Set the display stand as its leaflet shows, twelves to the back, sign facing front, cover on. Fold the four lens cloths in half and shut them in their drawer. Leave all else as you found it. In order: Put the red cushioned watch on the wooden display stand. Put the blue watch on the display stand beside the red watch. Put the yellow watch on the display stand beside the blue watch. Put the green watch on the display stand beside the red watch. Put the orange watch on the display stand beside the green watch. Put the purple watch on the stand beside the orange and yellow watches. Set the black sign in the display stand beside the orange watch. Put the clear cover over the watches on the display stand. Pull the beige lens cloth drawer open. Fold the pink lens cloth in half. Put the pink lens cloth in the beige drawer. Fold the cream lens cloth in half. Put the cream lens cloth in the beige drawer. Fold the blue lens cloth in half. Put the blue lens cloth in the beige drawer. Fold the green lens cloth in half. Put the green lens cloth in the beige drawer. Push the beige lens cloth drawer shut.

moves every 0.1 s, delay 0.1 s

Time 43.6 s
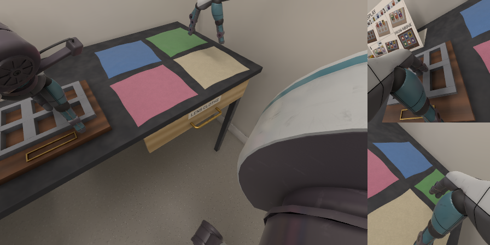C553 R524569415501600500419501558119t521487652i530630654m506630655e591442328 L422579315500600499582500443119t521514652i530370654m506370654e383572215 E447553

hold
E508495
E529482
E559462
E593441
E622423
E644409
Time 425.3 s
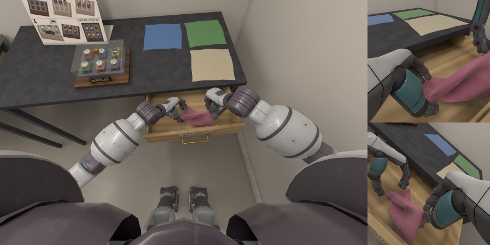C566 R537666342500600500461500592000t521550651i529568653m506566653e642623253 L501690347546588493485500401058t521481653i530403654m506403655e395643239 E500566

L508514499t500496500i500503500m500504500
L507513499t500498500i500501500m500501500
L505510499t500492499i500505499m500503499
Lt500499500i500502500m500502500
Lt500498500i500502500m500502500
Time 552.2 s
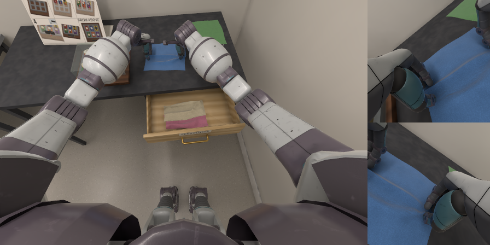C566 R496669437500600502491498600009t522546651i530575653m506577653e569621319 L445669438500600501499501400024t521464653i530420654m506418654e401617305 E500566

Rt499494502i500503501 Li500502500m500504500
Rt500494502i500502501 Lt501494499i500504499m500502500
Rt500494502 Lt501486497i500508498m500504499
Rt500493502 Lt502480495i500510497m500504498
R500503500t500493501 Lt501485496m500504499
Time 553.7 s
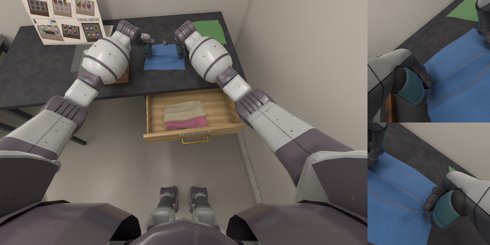C566 R496670437500600502491498600001t523551650i530570653m506573652e569621319 L445669438500600501499501400006t522453652i530428654m506425654e401617305 E500566

Rt500508497i499494498m500497500
Rt500509497i499493498
R500499501498500500500t500508497 L500500500499500500500t499504500i500499500m500499500
R500496501496500499500m501497499 L500497501497500500500t499505501m500500501
R500495501496500499500t500505499i500495499m500499500 L500496501497500500500t500508501i500495500m500497500
R500497500497500500500t500499501i501500500m500501501 L500497501498500500500t500504501i500498501m500500501
Rt499489502i501507501m500507501 Lt500505500i500495501m500497500
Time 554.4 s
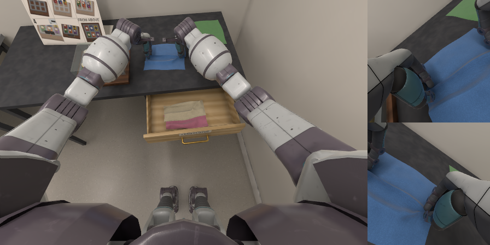C566 R496668437501600498490502600000t522551651i529570653m506571653e568619321 L445668438500600499499499400012t521458653i530426654m506424655e402616306 E500566

R501500500t499486502i500509501m500508501 L500500500t500507500i500494500m500494500
Lt500507500i500493500m500493500
R500500500
Li500498500m500498500
Ri500501500 Lt500499500i500501500m500501500
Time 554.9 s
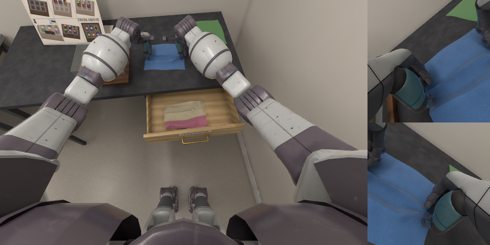C566 R497668437500600497491503599021t521537653i530579654m506579654e568618321 L445667438500600498499498400029t521466653i530417655m506417655e402615306 E500566

Rt500497500i500503500m500503500 Lt500502500i500498500m500498500
hold
R500501500
Ri500501500 Li500501500m500500499
Rt500498500i500502500m500502500 Lt500502500i500499500m500499500
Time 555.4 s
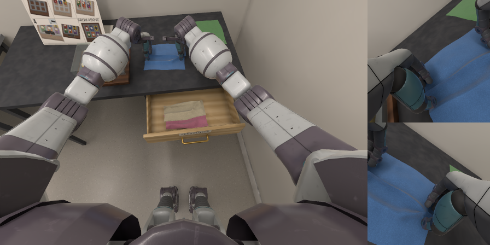C566 R496668437500600497491503599027t521534653i530582654m506582654e568618321 L445667438500600498499498400033t521469653i530415655m506415655e402615306 E500566

hold
hold
Ri500501500m500501500 Lm500499500
Rt500497500i500503500m500503500
hold
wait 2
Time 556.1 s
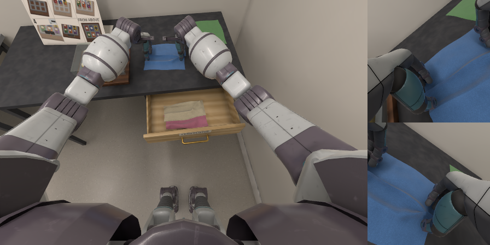C566 R496668437500600497491503599036t521530653i530586654m506587654e568618321 L445667438500600498499498400036t521470653i530414655m506414655e402615306 E500566

hold
L500500499t500502500i500498500m500498500
R500500500501500500500 L500500499501500500500t500501500i500499500m500499500
L500500498t501504500i500496500m500496500
R500501499501500500500 L500500498501500500500t501501500i500499500m500499500
R500501499502500500500 L500500498t500504500i500496500m500497500
R500502500 L500502498t500505500i500495500m500495500
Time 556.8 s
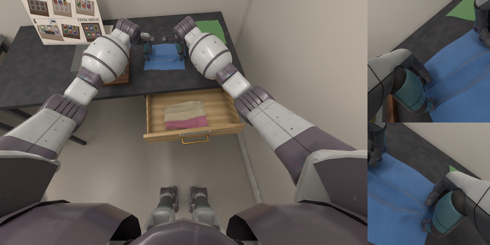C566 R496668437500600498491502600036t521530653i530586654m506587654e568619321 L445667437500600499499499400042t521473653i530411655m506411655e401616305 E500566

R500503500501500500500 L500503499t500505500
R500502500501500500500 L500504500t500504500
R500503499 Lt500504500
R500502500 L500505499
R499501500 Lt500501500
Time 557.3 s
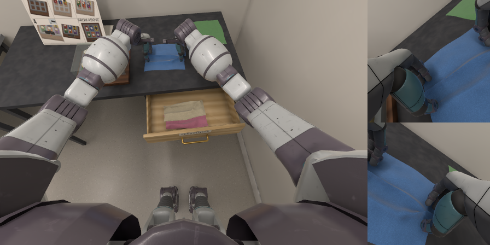C566 R497669437500600500491500600036t521530653i530586654m506587654e569620320 L445668437500600499499499400051t522477653i530406655m506406655e401616305 E500566

R499502500
L500502500500500500500
Rt501501500i500499500m500499500 Lt500498500i500502500m500502500
Rt501503500 Lt500496500i500503500
Rt501507499i500496499m500498499 Lt500490499i500507499m500503499
Rt502511498i500494499m500497499 Lt501485498i500510498m500505499
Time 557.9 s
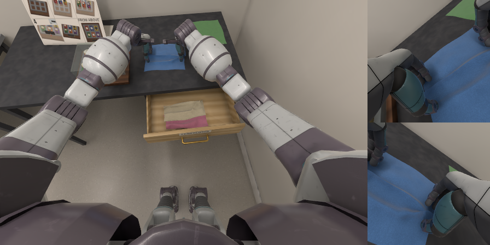C566 R496669437500600500491500600036t521530653i530586654m506587654e568620320 L445669437500600500499500400051t522477653i530407655m506406655e401616305 E500566

Rt502512498i500494499m500496499 Lt501485498i500511498m500506499
Rt501510498i500496499 Lm500505499
Rt500503500 Lt500497500m500504500
Rt500499500i500499500 Lt500501500
Rt500497501i500501501m500499501 Lt499505501i500497501m500501501
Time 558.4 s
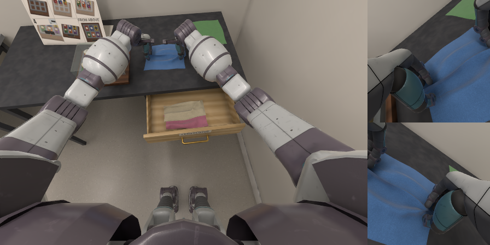C566 R496669437500600500491500600018t522542651i530579653m506583653e568620319 L445669437500600500499500400026t522462651i530419653m506412653e401616305 E500566

Rt500496501 Lt499507502i500495502
Rt499495502i500502501m500500501 Lt499507502
Rt499494502i500502501 Lt500503501i500499501m500502501
Lt500497500i500501500m500501500
Rm500499500 Lt501491498i500505499m500503499
Rt500495500 Lt501485497i500509498m500505499
